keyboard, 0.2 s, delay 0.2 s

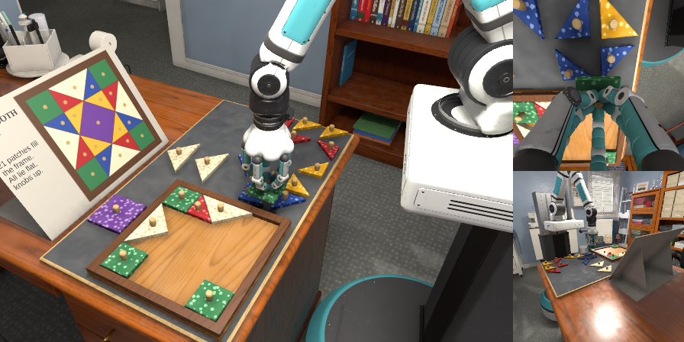R 27 599 706, 1 100 1, 13 1 -99, 8, tips 0 -12 146, 11 -4 147, 7 10 147, -8 10 146, -12 -4 146. Base. Camera 704, 0 63 78, 100 -1 0

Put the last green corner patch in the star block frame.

> a6 f14 s25 q1 x8
